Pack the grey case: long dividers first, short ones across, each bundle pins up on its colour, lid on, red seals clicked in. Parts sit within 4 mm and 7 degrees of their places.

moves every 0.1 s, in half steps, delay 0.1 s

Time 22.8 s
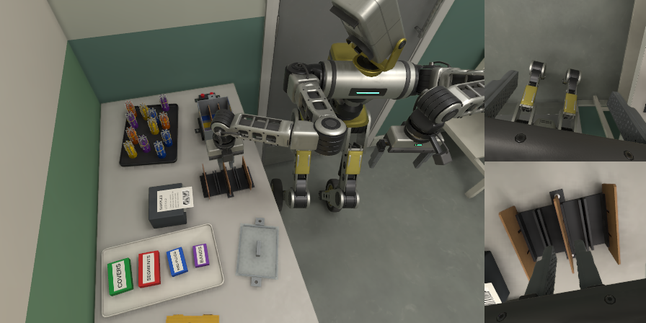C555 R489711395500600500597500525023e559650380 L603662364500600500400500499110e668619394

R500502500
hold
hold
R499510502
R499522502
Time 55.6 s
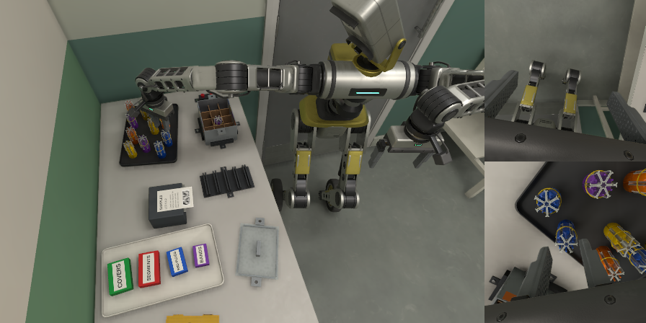C555 R429707435500600500411500545034e494630413 L603662364500600500400500499110e668619394

R499522502
R499534502500498500500
R500538500
R500532500
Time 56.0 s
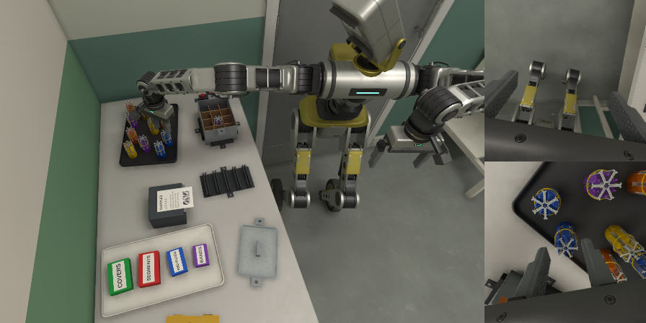C555 R429712436500600500410500544039e493632413 L603662365500600500400500499110e668619394

R500520500
R500510500
hold
hold
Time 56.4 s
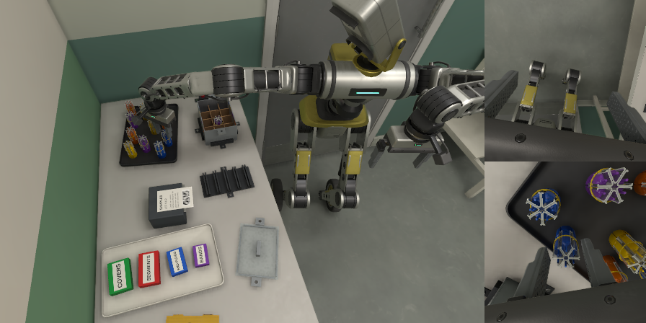C555 R429717436500600500410500544039e492634413 L603662365500600500400500499110e668619394

hold
R500500500500500500488
hold
hold
hold
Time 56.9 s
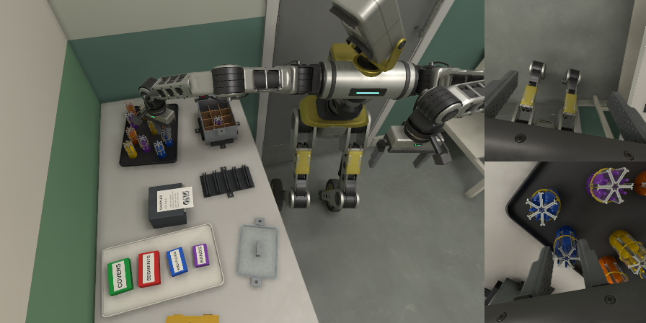C555 R429717436500600500410500544031e492634413 L603662364500600500400500499110e668619394

R500492500
R500478500498500499496
R500454500
R500428500
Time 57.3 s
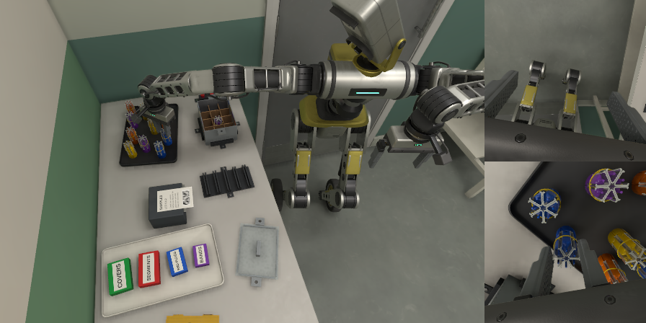C555 R429713436500600499410500544031e492633414 L603662364500600500400500499110e668619394

R509420505
R523428516503500499500
R546446536503502499500
R570466555501504498500e539464486
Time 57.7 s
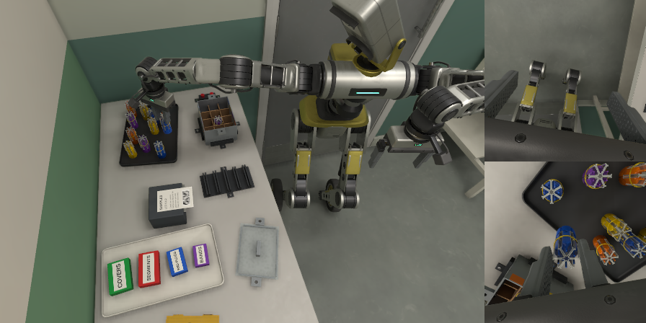C555 R432697438500600500410500544031e497626413 L603662364500600500400500499110e668619394

R589484566502504497500e538468487
R593496571504504498500
R595500572504504498500
R595500572
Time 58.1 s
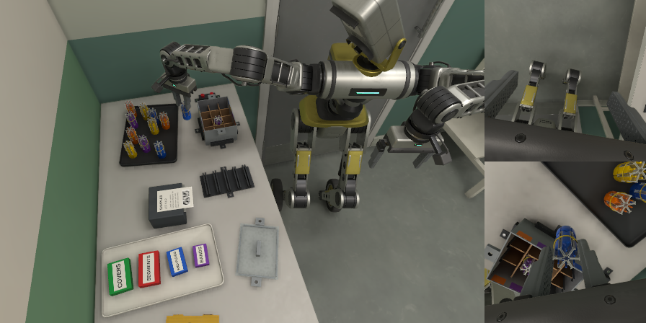C555 R451694453501600501412500547031e505618411 L603662364500600500400500499110e668619394

R595500572504502498500
R593502571504504498500
R584502566504504498500
R570500555
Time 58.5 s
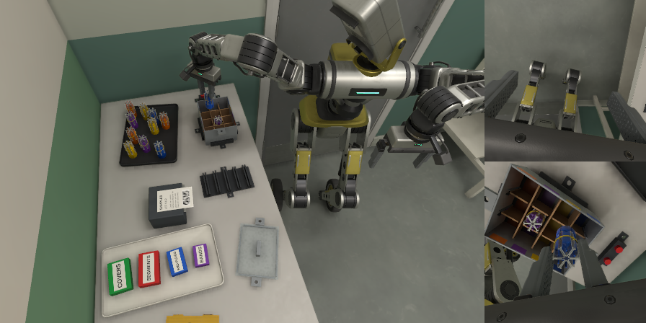C555 R471694468502600503413500549031e511612413 L603662364500600500400500499110e668619394

R553500540502502497500
R533500526
R517502515
hold
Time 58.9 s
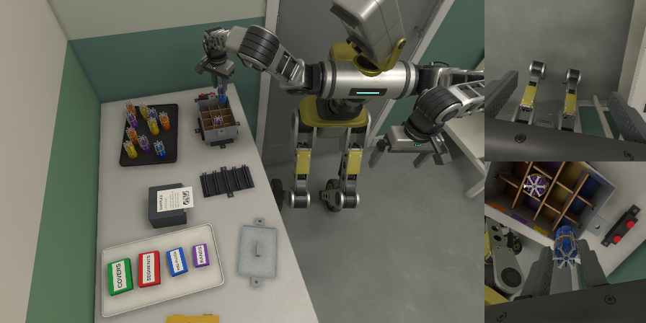C555 R481694475503600504414501551031e512609416 L603662365500600500400500499110e668619394

R502500501
hold
hold
R500510500502500501500
R500524500
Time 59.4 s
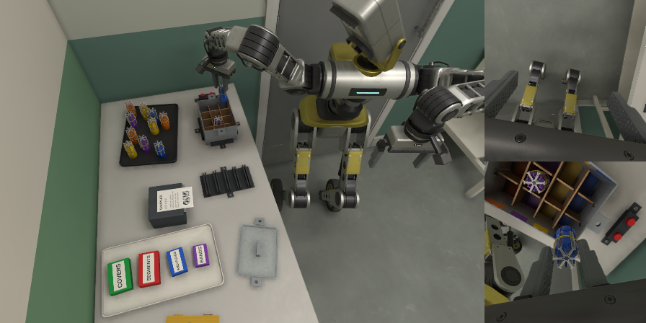C555 R482694476503600504414501550031e512609416 L603662365500600500400500499110e668619394

R500536500502500501500
R499544502
R500552500
R500554500
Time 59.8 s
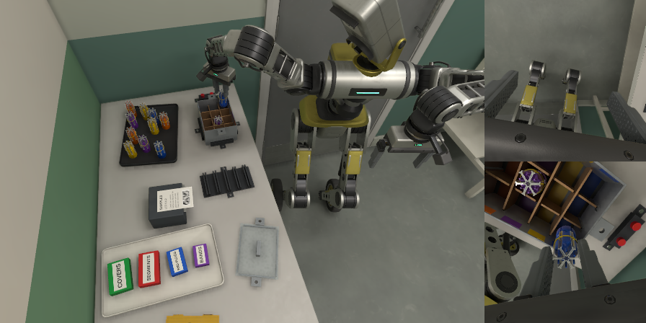C555 R482703476503600505414500550031e509610418 L603662364500600500400500499110e668619394

R500554500
R500550500
R500538500e478512515
R500526500
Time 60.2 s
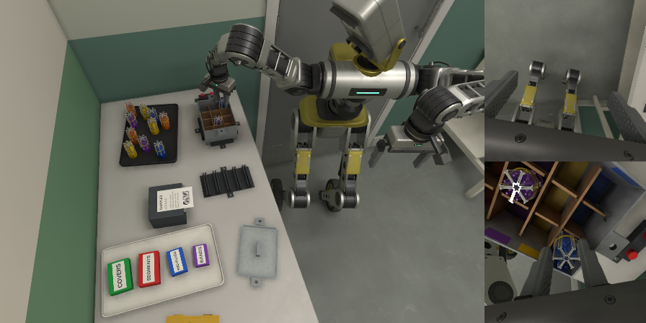C555 R482714476503600505414500550031e503612423 L603662365500600500400500499110e668619394

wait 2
R500502500
hold
R500500500500500500510
R500500500500500500504
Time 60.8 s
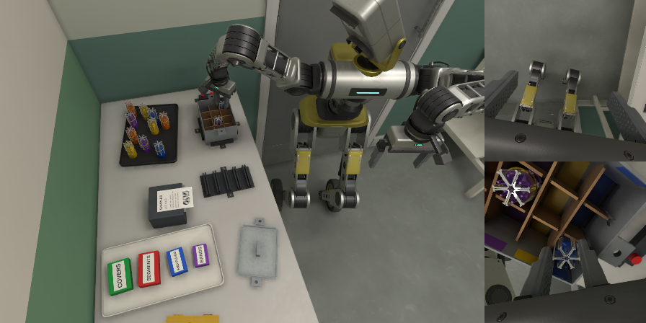C555 R482717476502600505414499550031e501613424 L603662364500600500400500499110e668619394

R500498500
R500484500
R497468498
R481460493
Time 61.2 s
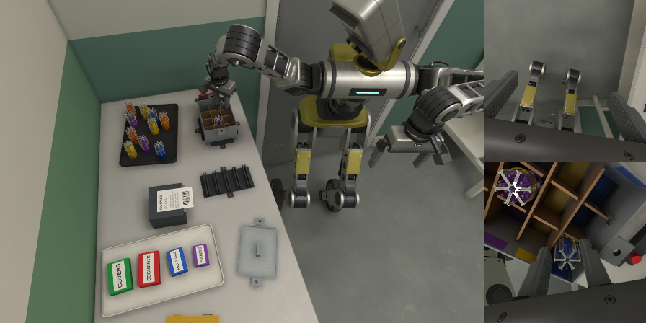C555 R482715476502600505414500550035e501613423 L603662365500600500400500499110e668619394

R458462485
R423474473497498501500
R397490463
R384498457497496501500
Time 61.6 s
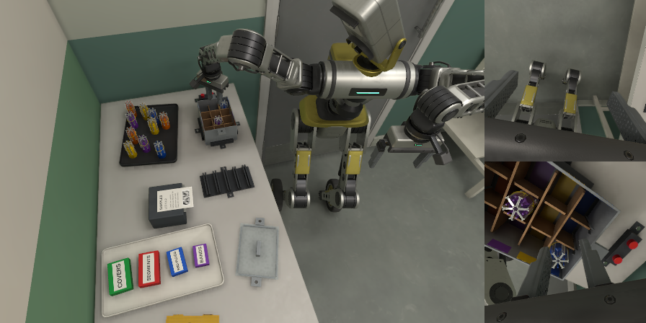C555 R472708473502600504413499550035e504613419 L603662364500600500400500499110e668619394

R380500455
R379500457496496502500
R379500457496496502500
R379502457496494502500
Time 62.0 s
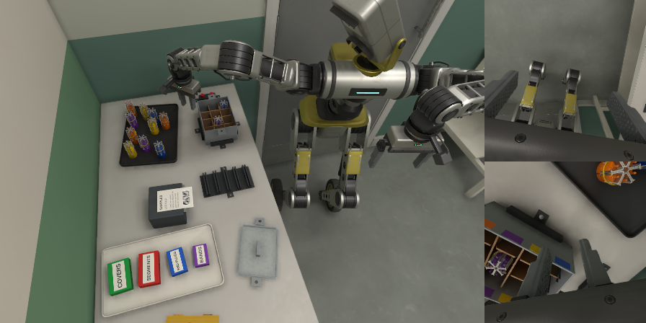C555 R447707463502600503412500548035e496621420 L603662364500600500400500499110e668619394

R382502456496494502500
R397500463496496502500
R415500471
R440500479498498503500
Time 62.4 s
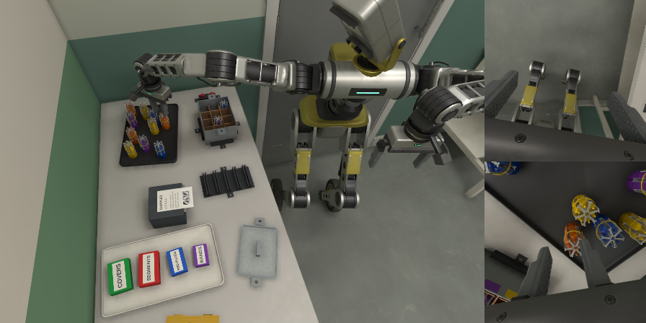C555 R422707454501600501410501544035e485633426 L603662364500600500400500499110e668619394

R463502488
R482500494
hold
hold
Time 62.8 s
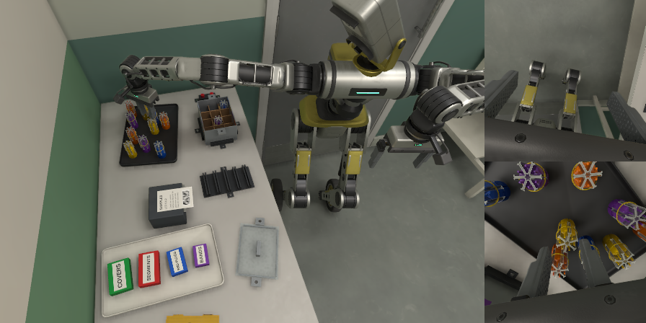C555 R413707451500600500410500544035e481639431 L603662364500600500400500499110e668619394

hold
R498512499500498500505
R498524499
R499534502
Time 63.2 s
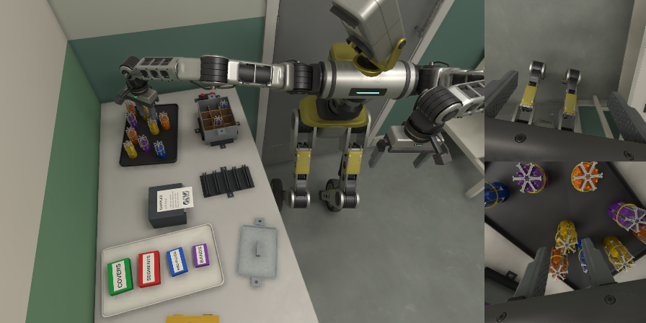C555 R413709451500600500410500543040e481639431 L603662364500600500400500499110e668619394

R502536501
R500532500
R500522500
hold
